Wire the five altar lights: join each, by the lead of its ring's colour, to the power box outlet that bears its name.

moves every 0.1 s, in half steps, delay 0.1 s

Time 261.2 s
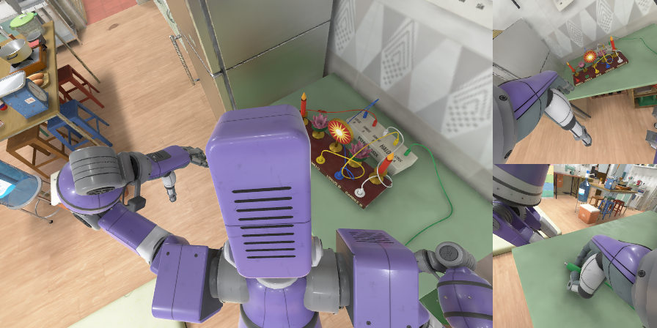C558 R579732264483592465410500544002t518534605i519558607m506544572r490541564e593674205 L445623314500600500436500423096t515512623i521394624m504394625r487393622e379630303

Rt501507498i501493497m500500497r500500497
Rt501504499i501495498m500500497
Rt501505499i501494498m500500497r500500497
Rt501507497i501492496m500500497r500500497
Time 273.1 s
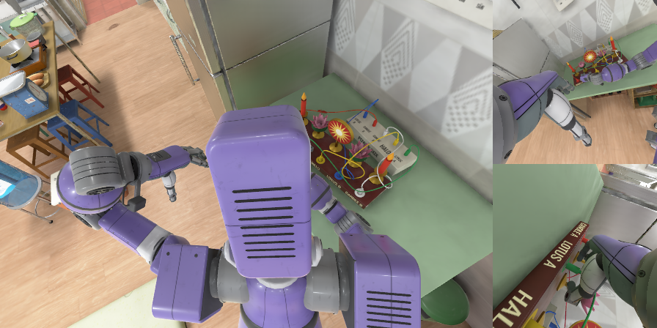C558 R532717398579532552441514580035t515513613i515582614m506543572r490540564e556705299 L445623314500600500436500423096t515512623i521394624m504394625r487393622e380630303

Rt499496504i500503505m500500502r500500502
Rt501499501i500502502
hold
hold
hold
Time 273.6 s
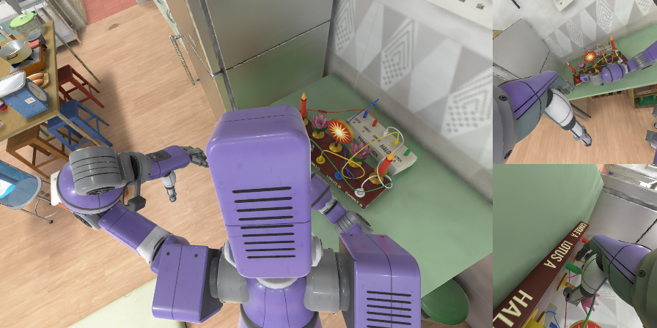C558 R532717398579532552441514580043t515507620i515587621m506543574r490540566e556705299 L445623314500600500436500423096t515512623i521394624m504394625r487393622e380630303

hold
R499494499499500501500
R496482499497500503500
R491474498493500510500
R484472496488500519500
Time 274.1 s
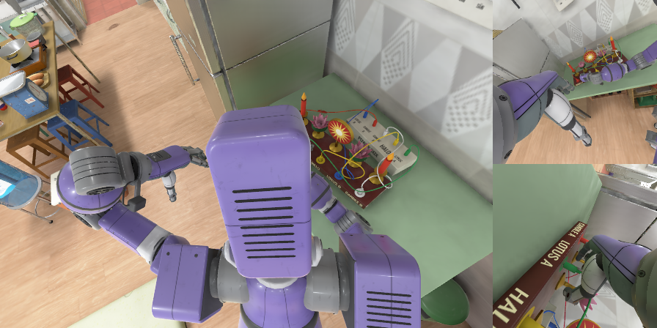C558 R531715398578534552441515579043t515507620i515587621m506543574r490540566e556705300 L445623314500600500436500423096t515512623i521394624m504394625r487393622e380630303

R480474495483500525500e497486521
R481478497480500528500e506476529
R481480497480500531500e511472532
R484482496480500531500e513472531
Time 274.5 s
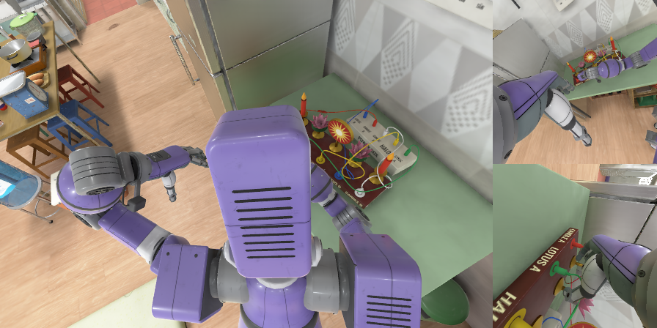C558 R527711397570554547438513578044t515507620i515587621m506543574r490540566e556702304 L445623314500600500436500423096t515512623i521394624m504394625r487393622e380630303

R483484495480500531500e513472528
R481484497480500531500e513470528
R481484497480500531500e513470528
R484486496479500529500e514472526
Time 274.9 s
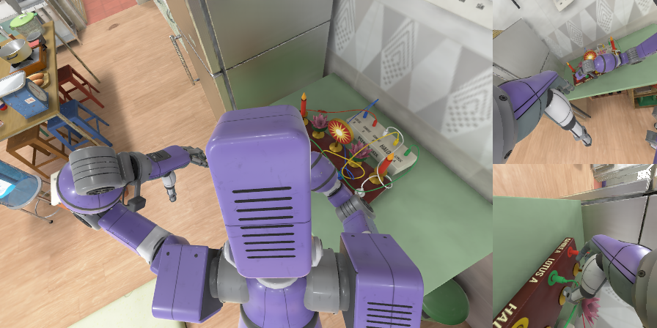C558 R522708395556574538436510576044t515507620i515587621m506543574r490540566e558696310 L445623314500600500436500423096t515512623i521394624m504394625r487393622e380630303

R484484496479500529500e508474521
R481484497480500531500e502478518
R480482498482500529500e505478518
R481484497481500526500e504478517
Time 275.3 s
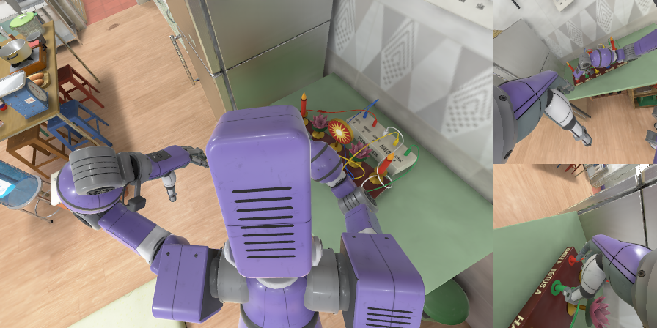C558 R518706394538589526434507575044t515507620i515587621m506543574r490540566e560691314 L445623314500600500436500423096t515512623i521394624m504394625r487393622e380630303

R483484498484500523500e501482514
R481484497488500519500e499486510
R487490496492500512500e502490507
R493494499
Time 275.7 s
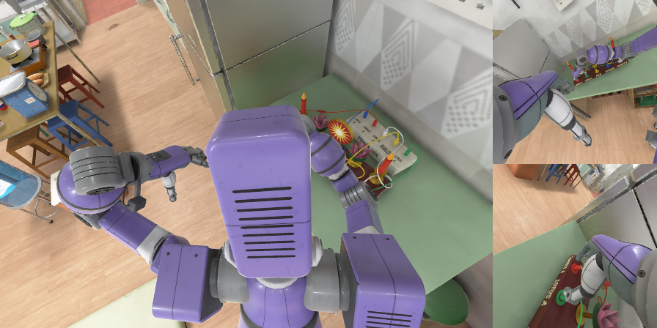C558 R514702393525596516433505574044t515507620i515587621m506543574r490540566e561687317 L445623314500600500436500423096t515512623i521394624m504394625r487393622e380630303

hold
hold
hold
R500482500501498501500t500497503i500506504
R501464499503496503500t499490504i500508505
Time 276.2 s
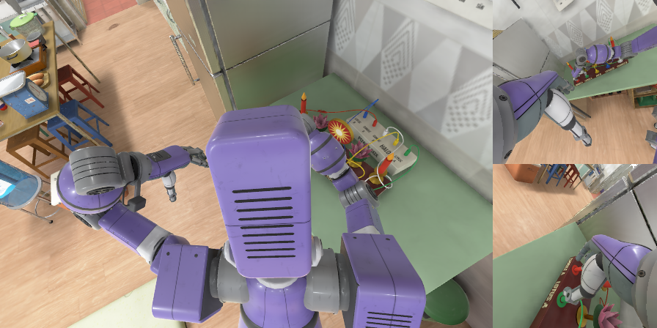C558 R513702393523596515433504574044t515507620i515587621m506543574r490540566e561686318 L445623314500600500436500423096t515512623i521394624m504394625r487393622e380630303

R503454494509490505500t498485503i500512503
R501456487513482509500t501485500i501511499
R496454469510474509500i500509498
R492448452505472507500
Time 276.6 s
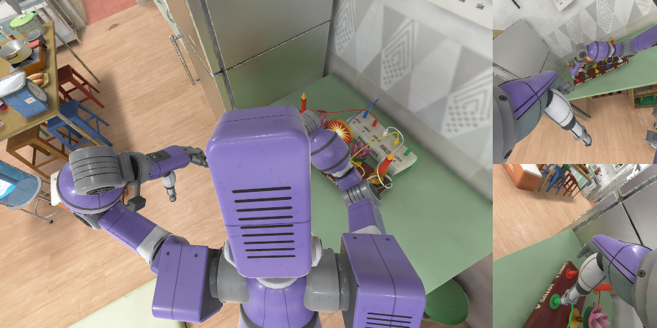C558 R513694392518596523428497569065t514492624i515600625m506543574r490540566e563685318 L445623314500600500436500423096t515512623i521394624m504394625r487393622e380630303

R486442441497472503500
R483442439493474499500
R476444443491480495500
R474450449492486490500
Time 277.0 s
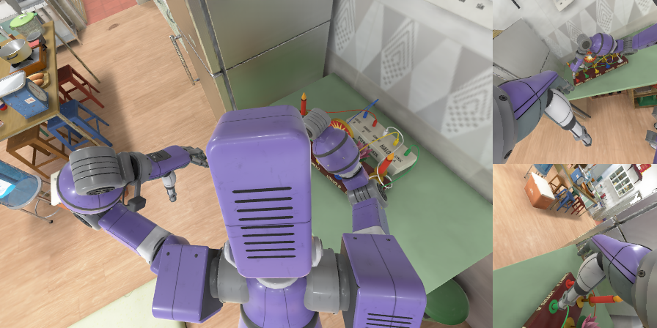C558 R510682381510596526416495554071t516488623i515606623m506543574r490540566e566683318 L445623314500600500436500423096t515512623i521394624m504394625r487393622e380630303

R473462462494492489500
R477470471497494489500e490466523
R485484484497498492500e498474514
hold
